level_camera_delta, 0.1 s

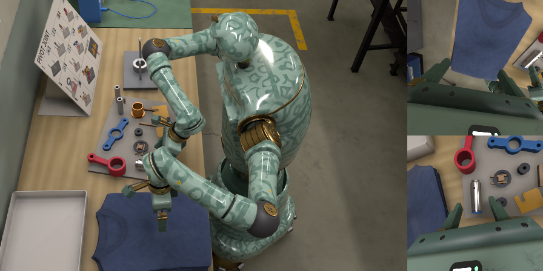R -65 1265 951, -49 87 0, 0 0 100, 61. L -40 1140 668, 0 100 0, -15 0 99, 110. Base. Camera 2164, 5 77 64, 100 -7 0

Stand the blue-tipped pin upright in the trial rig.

R501514497499513502500 L500500500 B500500500
